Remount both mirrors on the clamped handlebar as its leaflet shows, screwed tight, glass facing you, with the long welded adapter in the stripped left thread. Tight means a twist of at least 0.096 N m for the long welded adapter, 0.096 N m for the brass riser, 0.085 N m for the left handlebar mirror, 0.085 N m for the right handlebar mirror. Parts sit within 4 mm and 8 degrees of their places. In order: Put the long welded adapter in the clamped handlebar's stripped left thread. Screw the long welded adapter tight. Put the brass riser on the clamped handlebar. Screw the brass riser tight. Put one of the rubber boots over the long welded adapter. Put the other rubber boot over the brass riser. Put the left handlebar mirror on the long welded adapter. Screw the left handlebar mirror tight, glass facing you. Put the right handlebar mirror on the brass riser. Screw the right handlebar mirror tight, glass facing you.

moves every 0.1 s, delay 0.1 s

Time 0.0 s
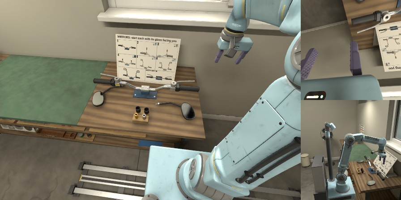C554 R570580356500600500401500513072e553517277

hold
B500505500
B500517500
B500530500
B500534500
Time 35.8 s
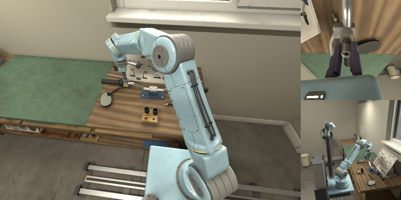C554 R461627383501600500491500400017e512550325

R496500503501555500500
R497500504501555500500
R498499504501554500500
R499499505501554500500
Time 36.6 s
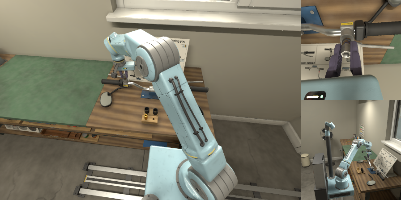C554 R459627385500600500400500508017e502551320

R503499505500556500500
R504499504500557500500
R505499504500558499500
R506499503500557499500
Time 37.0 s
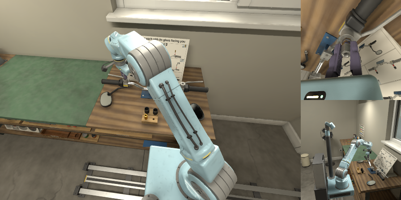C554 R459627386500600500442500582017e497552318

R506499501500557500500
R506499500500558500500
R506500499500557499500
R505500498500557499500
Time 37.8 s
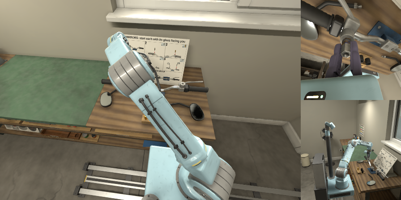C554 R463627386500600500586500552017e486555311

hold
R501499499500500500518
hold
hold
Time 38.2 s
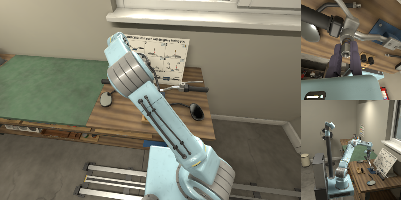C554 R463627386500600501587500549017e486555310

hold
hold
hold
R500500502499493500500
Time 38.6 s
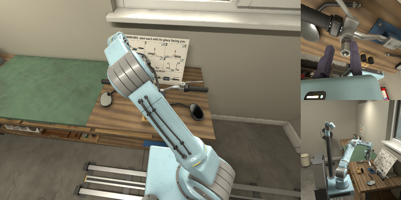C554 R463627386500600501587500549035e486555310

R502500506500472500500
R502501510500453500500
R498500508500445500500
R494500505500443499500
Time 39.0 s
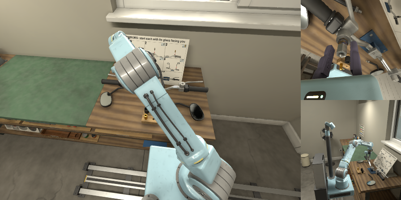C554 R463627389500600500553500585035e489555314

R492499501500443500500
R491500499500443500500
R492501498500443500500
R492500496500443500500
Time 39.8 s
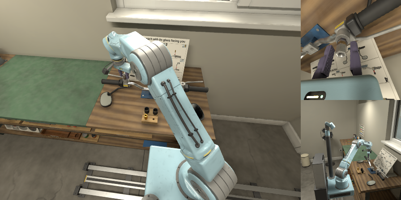C554 R457627387500600500407500538035e499553320

R500500491500443499500
R501501491500443499500
R504500492500444500500
R506499493500443500500
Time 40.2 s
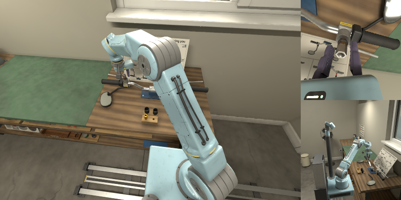C554 R457627383501600500417501444035e506550322

R507500494500444500500
R507501496500446500500
R508500498500446500500
R508499499499446500500
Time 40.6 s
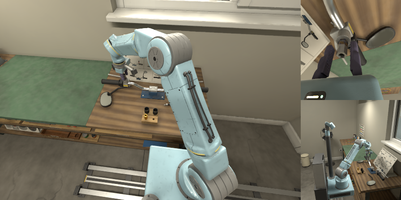C554 R460628381500600500477501403035e511549323

R508499501500447500500
R508501503500448500500
R505501505500449500500
R501500509500449500500
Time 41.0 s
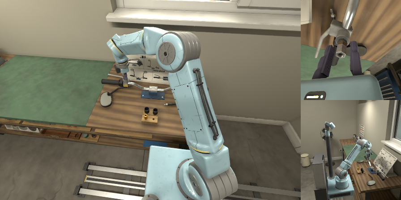C554 R463627381501600500554500416035e517549327

R499500508500460500500
R499500504499480500500
hold
hold
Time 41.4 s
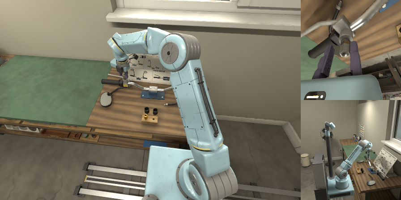C554 R463627384501600500587499450035e520552330

hold
R500500500501501500465
hold
R500500499500500500500
hold
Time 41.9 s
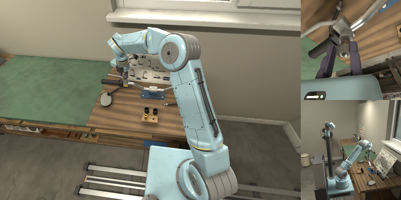C554 R463627384500600501586500449025e520552330

hold
hold
R501500498499510500500
R500500497499530500500
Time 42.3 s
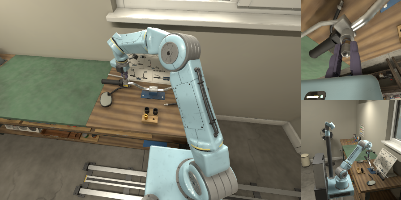C554 R463627384500600501585500448017e520552330

R498500497500545500500
R497500497500552500500
R497500498500553500500
R496500499500553500500
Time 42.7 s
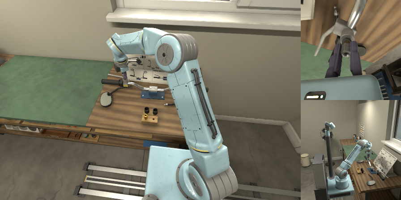C554 R462627383500600500534500406017e515550327

R496500500500553500500
R496500501500553500500
R496500502500553500500
R497500503500553500500
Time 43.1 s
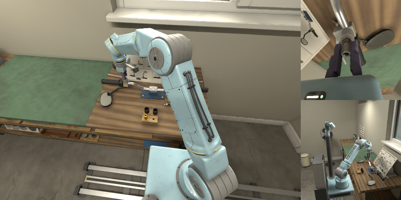C554 R460627383501600500464500407017e511550324

R497500504500553500500
R498500505500553500500
R499500505501552500500
R500500506501553500500
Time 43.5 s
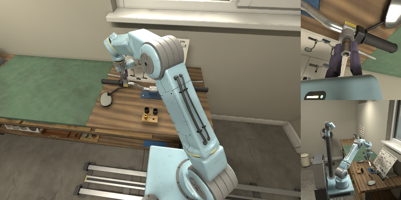C554 R459627384500600500404500471017e504550321

R501500506500553500500
R502500506501553500500
R503500505501553500500
R504500505500553500500
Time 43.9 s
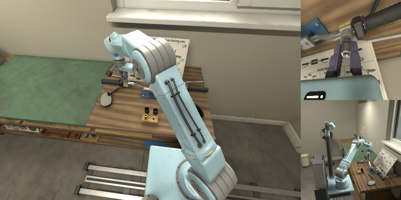C554 R459627385500600500408500540017e500551319

R504500504500553500500
R505500503500553499500
R505500503500550499500
R505500502500544500500
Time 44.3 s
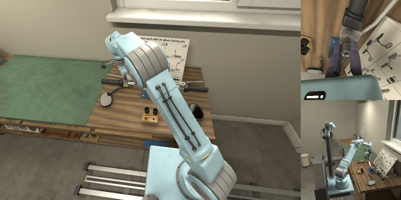C554 R460628387500600500466500594017e495553317

R505500501500536500500
R504500500500528499500
R504500500500520499500
R502500500500511500500
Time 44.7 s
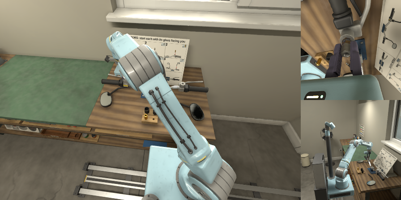C554 R461628387500600500520500598017e492554315

hold
hold
R501500500500501500512
hold
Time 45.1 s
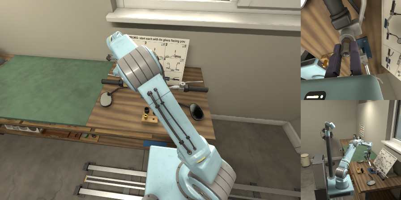C554 R461628387500600500529500596018e491554314

hold
hold
R500499500
R500496502
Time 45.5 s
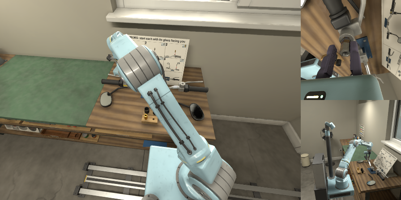C554 R462628387500600500529500596030e491553314

R500491503
R501487502
R501484499500497500500
R502484495500491500500
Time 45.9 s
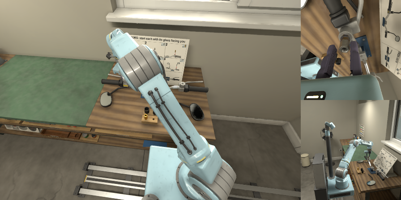C554 R462624388500600500529500596030e492553314

R504487489500482500503
R508493481500469500500
R511497475500459500500
R512500471500454499500
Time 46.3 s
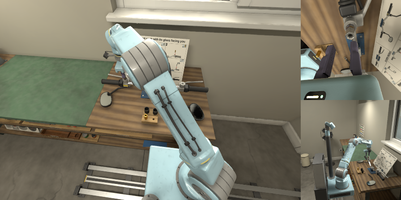C554 R464619382500600500493500600033e498544309

R512502470500452499500
R513504469499451500500
R513506469499451500500
R513508469500451499500
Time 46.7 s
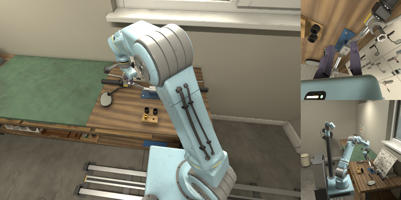C554 R470620368500600500428500569033e508534303

R514510468500451499500
R515511467500451500500
R515512468500451500500
R516512467500451499500
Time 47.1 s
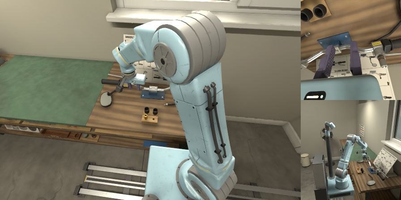C554 R475624356500600500400500510033e515529298

R517512467499451499500
R518511467499451500500
R519512468500452500500
R520512469500453500500
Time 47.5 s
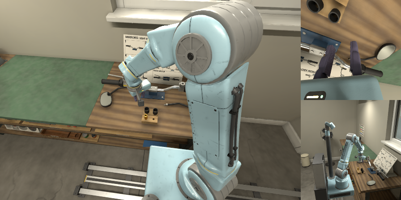C554 R482629341500600500421500439033e523525294

R518514472500456500500
R515517478500465500500
R511517485500475499500
R506514492500486499500
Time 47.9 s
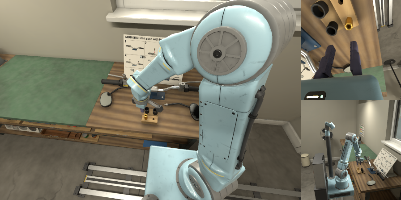C554 R489635329500600500473500404033e528522291

R503510497500494500500
R501505499
hold
hold
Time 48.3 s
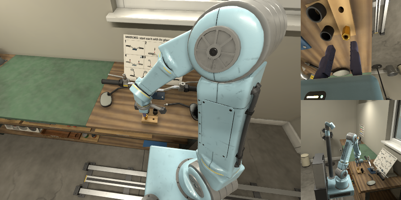C554 R491640326500600500487501401033e528523293

R500506500499501500500
R500514500
R501521500500501500500
R501524499500501500500
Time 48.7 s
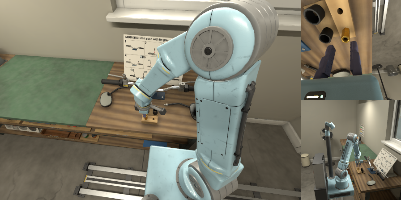C554 R491644326500600500486500401033e525526297

R500519501
R500511502
R501505501
hold
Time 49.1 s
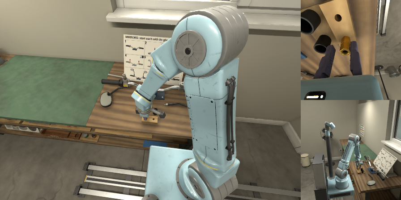C554 R491651327500600499485499401033e522528301

hold
R500499500500500500467
hold
hold
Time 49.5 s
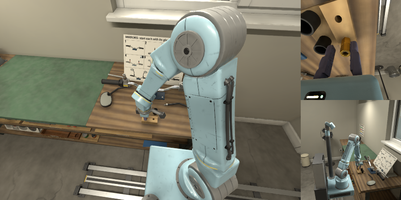C554 R492651327500600499485499401031e522528302

hold
hold
hold
hold
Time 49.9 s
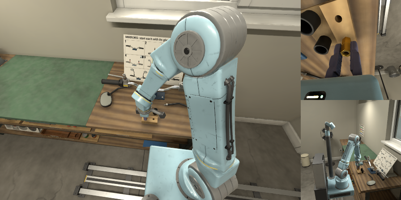C554 R492651327500600499485499401017e522528302

hold
R500497500
R500493500
R500487500
R500482501
R505479505
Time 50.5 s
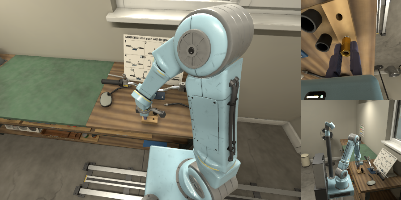C554 R492647327500600499485500401017e525526298

R512478510
R522478519
R531478526
R537479531
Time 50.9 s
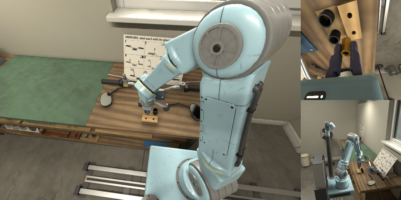C554 R499637333500600500485500401017e534522294

R538479532500499500500
R539478533
R539478533
R539480532
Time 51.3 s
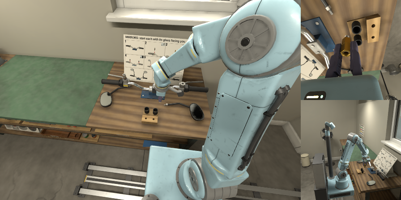C554 R514629345500600499486499401017e541521293

R539482533
R541486534500499500500
R540490534
R536495531
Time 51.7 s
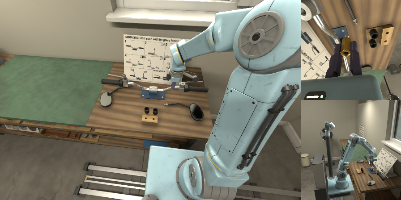C554 R532621359500600499487499401017e548522295

R531498526
R522500518
R513501512
R506501505
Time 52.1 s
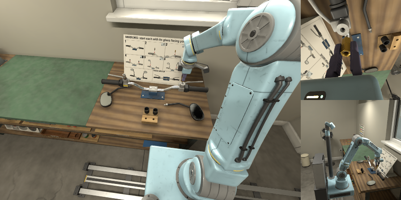C554 R545620370500600499487499401017e553525302

R502500501
hold
hold
R499502500501499500500
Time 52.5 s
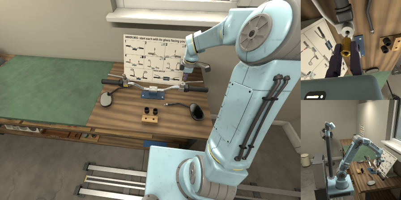C554 R547620372500600499487499401017e554526303

R499504500
R499505499
R499506500
R500507500
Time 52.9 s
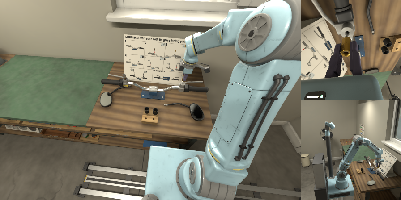C554 R547622372500600500488500401017e554526303

R500508500
R500507500
R500506500
hold
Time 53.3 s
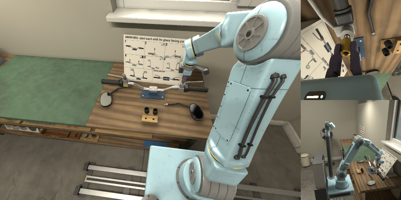C554 R547624372501600500488500401017e554527305

R499503500
hold
hold
R499501500
R498502500501503501500
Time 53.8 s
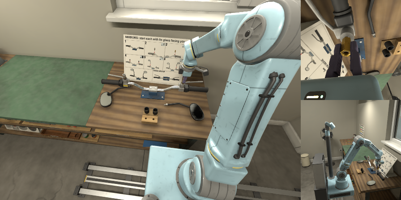C554 R547626372500600500488500401017e554527305

R497503501501522501500
R496503501500542501500
R495503502500551501500
R495503503500553501500
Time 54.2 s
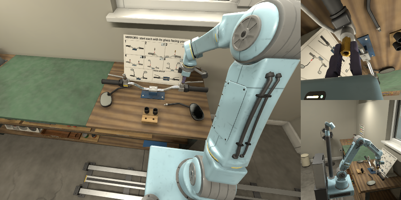C554 R546626372500600500456500410017e552527306

R496503504500554501500
R497503504500554501500
R498503505500554501500
R498502505500553501500
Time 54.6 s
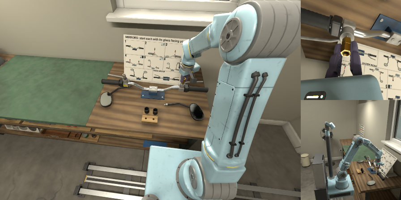C554 R545626373500600500402500479017e544528307

R499502505500553501500
R500502504500554501500
R501502504500554501500
R502502504500554502500
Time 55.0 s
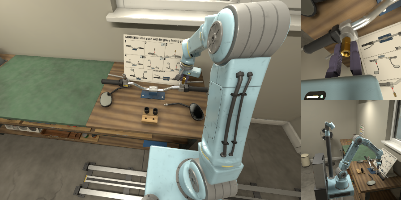C554 R546626375501600500412500548017e540529308

R502502503500554502500
R502502502500553501500
R503502501500553501500
R503502500500554501500e482505503
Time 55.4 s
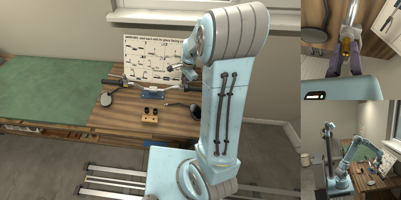C554 R547626376500600500474500597017e534530309

R503502500500554501500
R502502499500553501500
R502502498500554501500
R501502497500555501500
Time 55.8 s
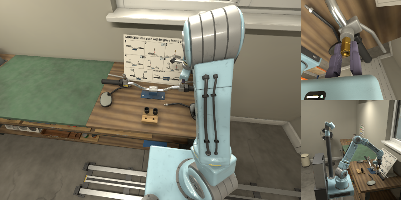C554 R549626375500600500560500580017e525532310

R501502497500554501500
R500502497500550501500
R499502498500531501500
R499502499500511501500
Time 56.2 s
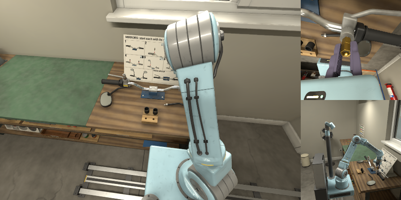C554 R550626374500600500598500518017e517535310

hold
hold
R498502500500500501518
hold
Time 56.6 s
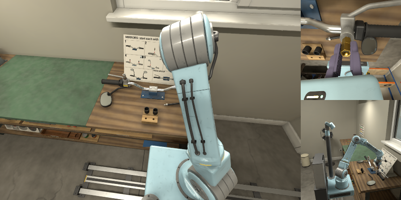C554 R550626374500600500599500514018e517535310

hold
hold
hold
hold
R500500502500487500500
